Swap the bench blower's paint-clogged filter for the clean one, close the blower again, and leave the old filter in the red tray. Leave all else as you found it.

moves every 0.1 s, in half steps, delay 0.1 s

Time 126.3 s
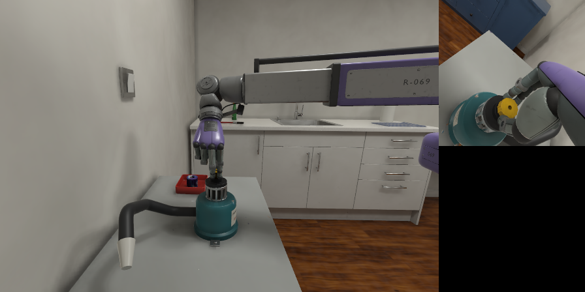C514 R497549382502600505491506401022t515528622i524565623m506565623r492529570l484530561e516496400

R501498501500624503500r500499496l500500498
R501498501501624501500i498487497m499489496r500499496
R503498503501624501500r500500496l500501499
R504498501501624501500
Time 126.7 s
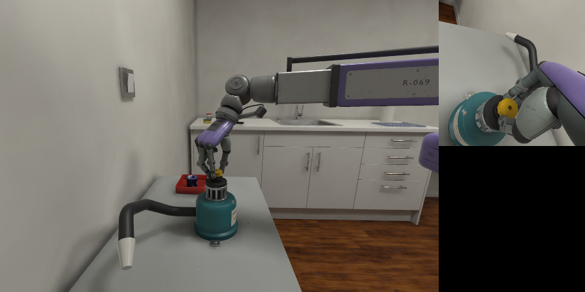C514 R497549382506600502414506449021t515529622i524565623m506565623r492528566l484530558e540496392

R503498500501624501500
R503498500503624503500
R503498500504624501500m500488495r500501497l501500500
R503498500503624500500
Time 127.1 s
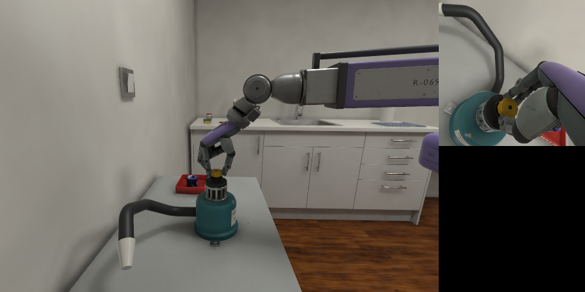C514 R497549382506600498402506519021t515529622i524566623m506565623r492528565l483531557e547496380

R501498501503624500500
R501498501503626500500
R501498501503626500500
R501498501501626499500
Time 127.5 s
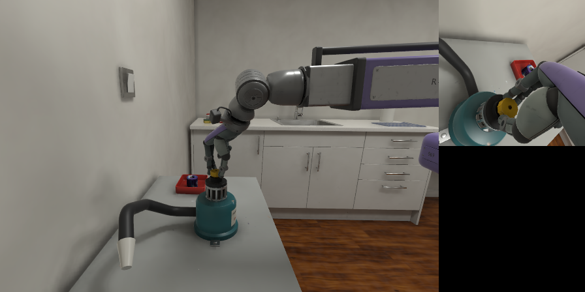C514 R497549382503600494448506585021t515529622i524566623m506565623r493529564l484531556e540496365

R501498501501624499500
R501498501501624499500
R503498500501624499500
R503498500500624497500
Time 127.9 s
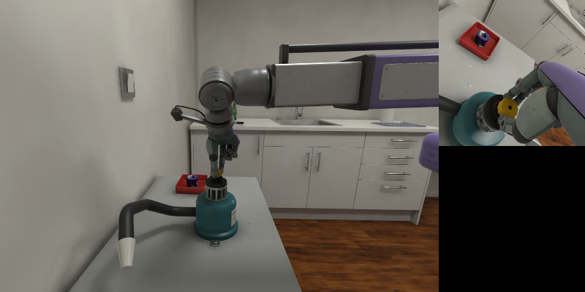C514 R497549382496600495538506592021t515529622i524566623m506565623r493529564l484531556e517496358

R501498501498600496500
R501496501498556496500
hold
hold
